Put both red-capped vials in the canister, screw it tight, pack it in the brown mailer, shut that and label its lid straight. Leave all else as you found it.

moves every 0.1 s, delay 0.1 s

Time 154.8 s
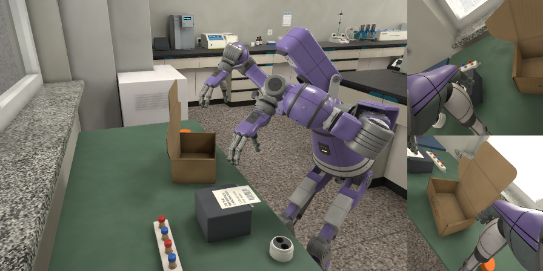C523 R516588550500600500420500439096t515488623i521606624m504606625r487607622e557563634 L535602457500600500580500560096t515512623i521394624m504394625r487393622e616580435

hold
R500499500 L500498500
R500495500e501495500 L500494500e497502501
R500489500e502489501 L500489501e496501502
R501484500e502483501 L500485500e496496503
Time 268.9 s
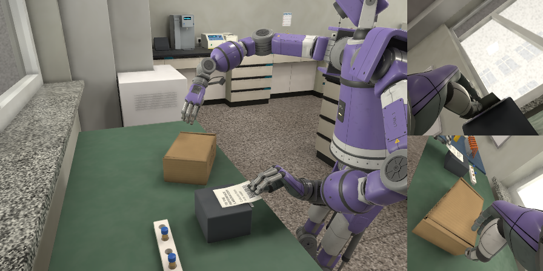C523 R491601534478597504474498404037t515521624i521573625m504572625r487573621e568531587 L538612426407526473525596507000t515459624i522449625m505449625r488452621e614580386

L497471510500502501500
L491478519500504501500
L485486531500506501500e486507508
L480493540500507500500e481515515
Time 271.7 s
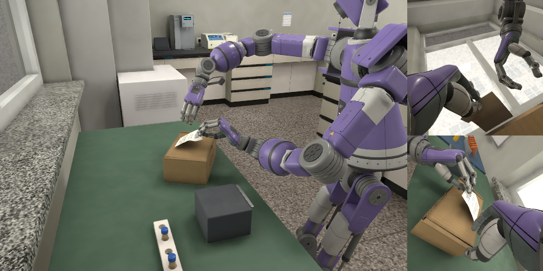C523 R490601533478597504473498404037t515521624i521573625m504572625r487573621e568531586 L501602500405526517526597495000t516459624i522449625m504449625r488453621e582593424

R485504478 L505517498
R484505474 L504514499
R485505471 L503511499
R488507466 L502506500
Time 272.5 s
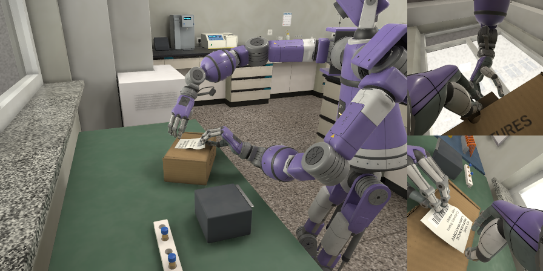C523 R481607508478598504474498404037t515521624i521573625m504572625r487573621e558538563 L504610500405526517526597496000t516459624i522449625m504449625r488453621e585595426

R499511491 L499500500
R500510498
R501506499
R504503500 L499500500
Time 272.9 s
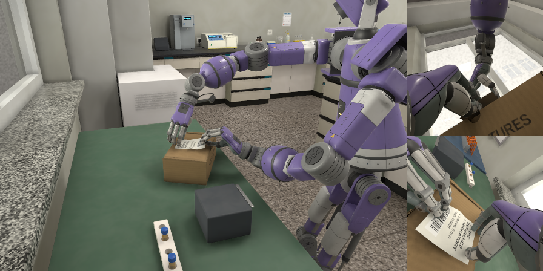C523 R480611504478597504474498404036t515521624i521572625m504572625r487573621e557542557 L503610500405526517526597495000t516459624i522449625m504449625r488453621e585595426

R508502499
R511502499t501500500
R512503498 Li497513494r500502499
R512502499
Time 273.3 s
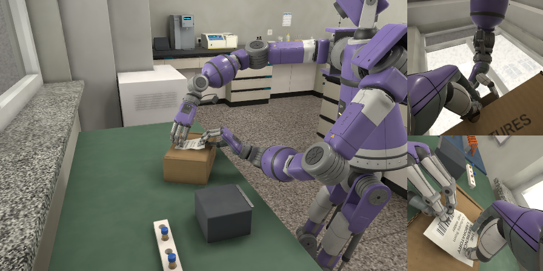C523 R483611503477597504473498404036t514521624i521572625m504572625r487573621e558541560 L503610500405526517526597495000t516459624i522449625m504449625r488453621e585595426

R512502498
R510502499t502500500 L499500500i501512495
R508502499
hold
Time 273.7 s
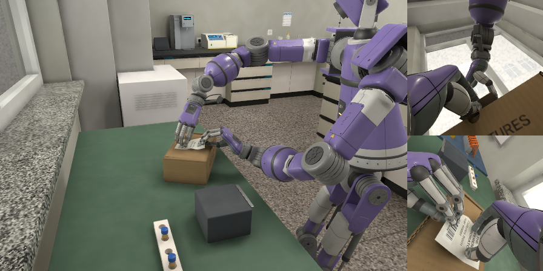C523 R487611503477597504473498404036t514521624i520572625m504572625r487573621e558538564 L503610500405526517526597495000t515459624i518449625m504449625r487453620e585595426

Ri501501501
R503504500
hold
Ri502501500 Lt502486495i501510496m500505498
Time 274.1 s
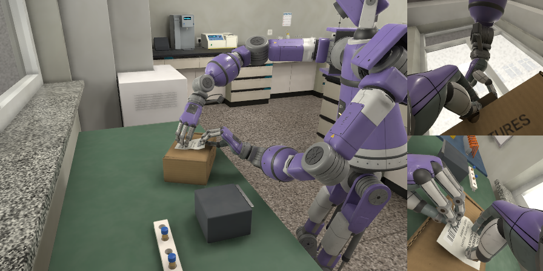C523 R488611503477597504473497404036t515521624i520572626m504572625r487573621e558537564 L503610500405526517526597495000t515459624i519449625m504449625r487453621e585595426

Lt501495498i501503499m500502499r500501500
Lt500501500i500499500m500499500r500499500
Lt500501500i499498500r500499500
Lt500501500i499498500m500498500r500499499
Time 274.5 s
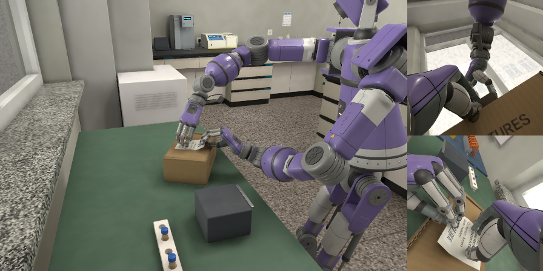C523 R488611502477597504473497404036t515521624i521572625m504572625r487573621e558537564 L503610500405526517526597495000t515461624i519449625m504448625r487451621e585595426

Rt502499501 Lt500501500i499497500m500497500r500499499
Lt500505500i499493500m500492500r500494500
Lt500507500i501492500m500492500r500491500
Rt502499500 Lt500508500r501489500
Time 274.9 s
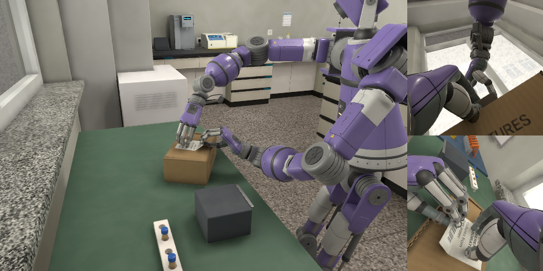C523 R488611502478597504473498404036t515521625i522573625m504572625r487573621e558537564 L503610500405526517526597495007t515465624i518444625m504443625r487446621e584595426

Lt500507500i502497500r501493500
Lt500507500r500497500
Lt500507500
R502503501i500501500
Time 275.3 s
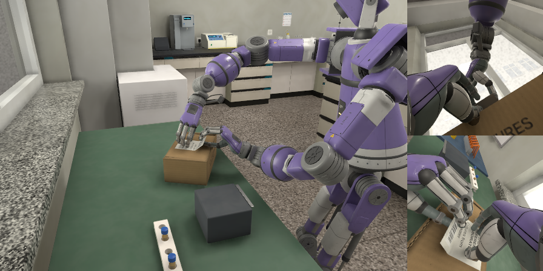C523 R488611502478597504473498404037t515521625i522573625m504572625r487573621e558537564 L503609500405526517526597496013t515467623i520439625m504439625r487438621e584595427

Lt500508501
Ri499501500 L501502499
Lt500509502
Ri499500501 L502501500
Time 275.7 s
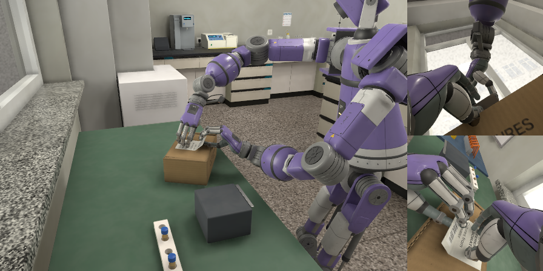C523 R489611502478597504473498404037t515521624i521573625m504572625r487573621e558537565 L503609500405526517526596496014t516468623i520439625m504439625r487438621e584595426

Rt502499500 L502500500t499509502
hold
R500503501 L500500500
Re500498498 L500500500t500505501
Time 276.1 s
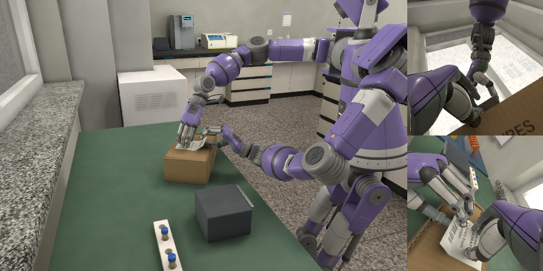C523 R489611502478597504474498404037t516521624i520572626m504572625r487573621e558537565 L503608500405526517526597496018t515472625i520439625m504439625r487438621e584595426

Ri501501500 L501500499
L502501499t500502500
Rt499500500 L503501499
L505501499t499500500
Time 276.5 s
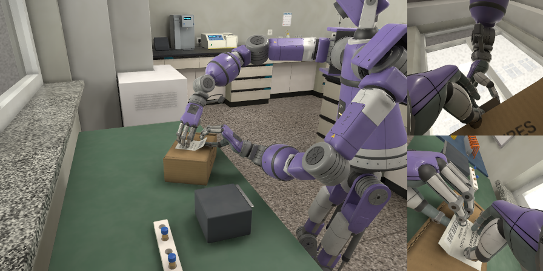C523 R489611502478597504473498404037t517520624i521572626m504572625r487573621e558536564 L504608500405526517526597496020t515474625i520439625m504439625r487438621e585595426

Ri500501500 L505500499t499499500
Rt499501500 L505500499
L504500499t500498499
Rt499501500 L504500499t500496499
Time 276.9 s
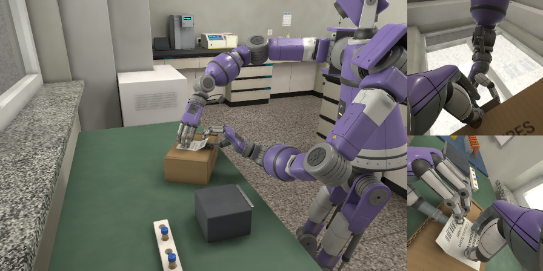C523 R489611502478597504474498404037t516521624i521572626m504572625r487573621e558536564 L506608499405526517526597495019t515473625i520439625m504439625r487438621e585595425

Ri500501500 L505500499t500495499
L507500499
L510500497t500498500
Ri499501500 L513499495e503498490
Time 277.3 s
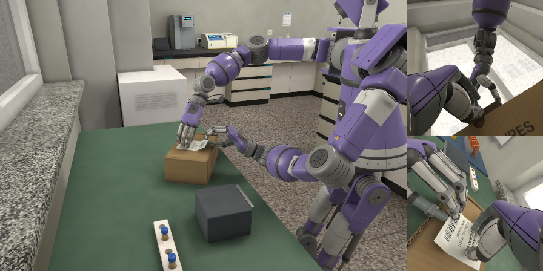C523 R489611502478597504474498404036t515521624i521573625m504572625r487573621e558536564 L509608499405526517526597495014t515468624i520439625m504439625r487438621e587596423

R500501501 L516497490
R502499500 L519495486
R508497499 L522495483
R515495498 L523495483
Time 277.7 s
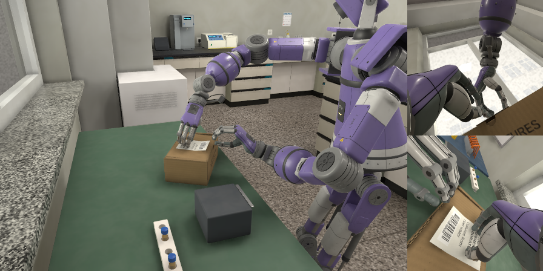C523 R490611502478597504474498404036t515522624i520573625m504572625r487573621e558536565 L516606494405526517526597495014t515468624i520439625m504439625r487438621e589595418

R516500498i501499500 L520496486
R513505498 L515497490
R507507499 L507499495
R503503499 L502500498
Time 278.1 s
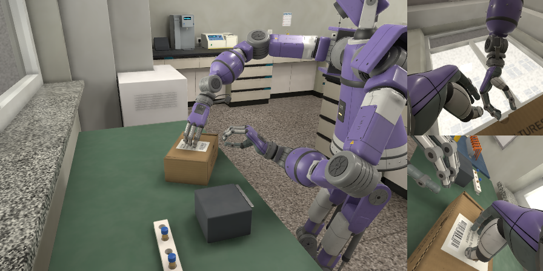C523 R496611501478597504473498404036t515522624i521573625m504572625r487573621e559532567 L524604489405526517526597495014t515468624i520439625m504439625r487438621e594594410

R504499500
R508496499
R514496497
R518500496e502483500
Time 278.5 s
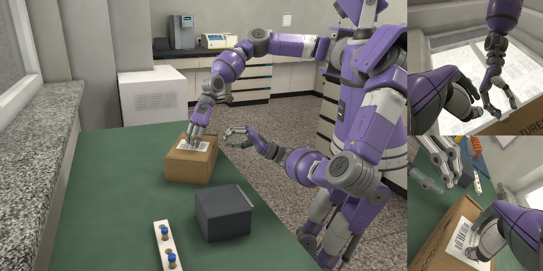C523 R498610501478597504473498404036t515522624i521572625m504572625r487573621e560530568 L524604489405526517526597495014t515468624i520439625m504439625r487438621e595594410

R514505498e501489498
R507507499
hold
R501503500
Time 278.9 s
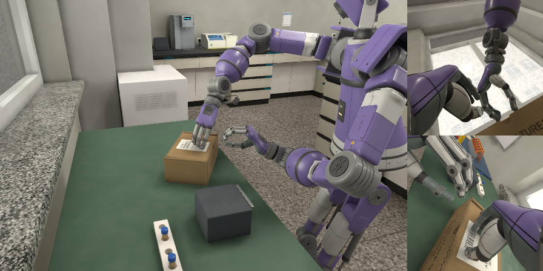C523 R503612500477597504473498404036t515521624i521572625m504572625r487573621e560525567 L524604489405526517526597495014t515468624i520439625m504439625r487438621e595594410

hold
Rt501499500 L500500500
Ri500501500
hold
R501502500t501496500i500504500m500503500r500503500 Lt500503500i501496500m500496500r500497500
R501498500t501490500i500511500m500509500r500509500 L500499498500501499500t500509500i501491500m500491500r500491500
R501494501t501487500i500513500m500509500r500509500 L501499495500501497500t500514500i500486500m500486500r501487501
R501487506t500492500i500508500 L502497490499500494500t500517500i500483500m500484500r500484500
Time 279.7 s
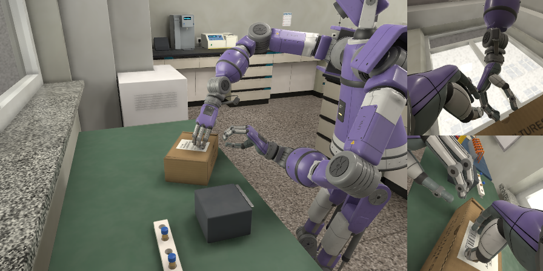C523 R503612500478597504473498404043t515518624i521576625m504576625r487576621e560525567 L524604488405527517526596495021t515471624i521435625m504435625r487434621e595593409

R503483514t500498500i500501500 L503497487498500492500m500488500r500488500
R507483527i500498500 L503496485498501491500
R511485538t500502500 L504495484498501490500
R513487546 L504495485498501490500
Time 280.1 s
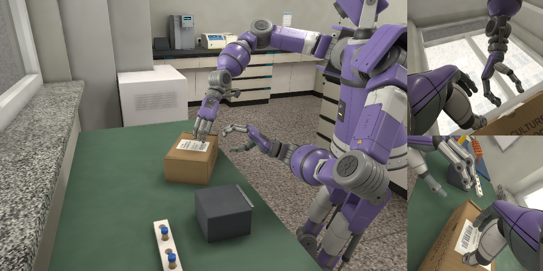C523 R505606506478597504473498404057t515511624i521583625m504582625r487582621e563521574 L525603483409537517536593493053t515487624i521419625m504419625r487418621e597589403

R514488549e527506548 L503496486498500491500e502484483
R513490548 L502497490499500494500
R512491544 L501498493499500496500
R509493532 L501500497
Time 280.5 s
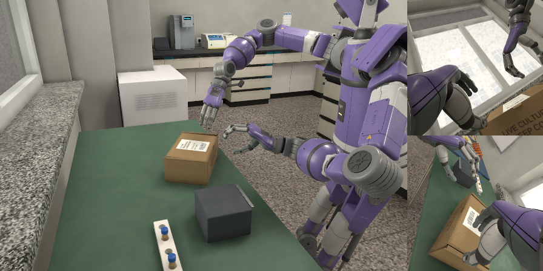C523 R510600526477597504473498404055t515512624i521582625m504582625r487582621e574522593 L526602478414548517547588491055t515488624i521419625m504418625r487418621e598583396

R506496520
R503499509
R500500503
hold
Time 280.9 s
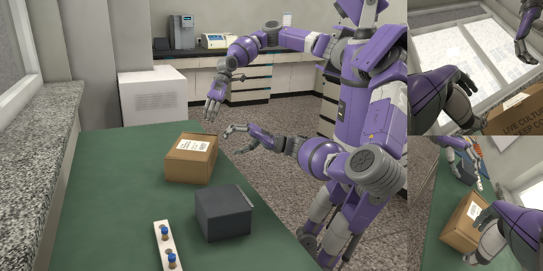C523 R513598536478597504474498404055t515512624i521582625m504582625r487582621e581523601 L527602477415550517549587490055t515488624i521419625m504418625r487418621e598582395

R500500500
hold
R500500500
hold
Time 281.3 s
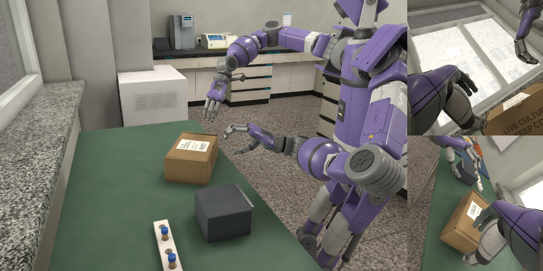C523 R513598536478597504474498404055t515512624i521582625m504582625r487582621e581523601 L527602477415550517549587490055t515488624i521419625m504418625r487418621e598583395

hold
hold
hold
hold
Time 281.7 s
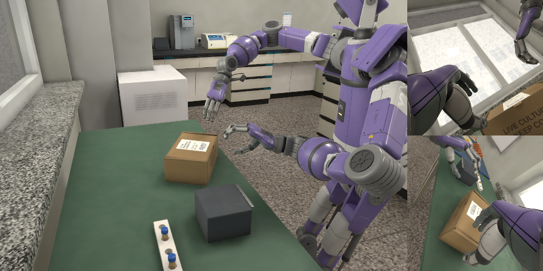C523 R513598536478597504474498404055t515512624i521582625m504582625r487582621e581523601 L527602477415550517549587490055t515488624i521419625m504418625r487418621e598583395

done
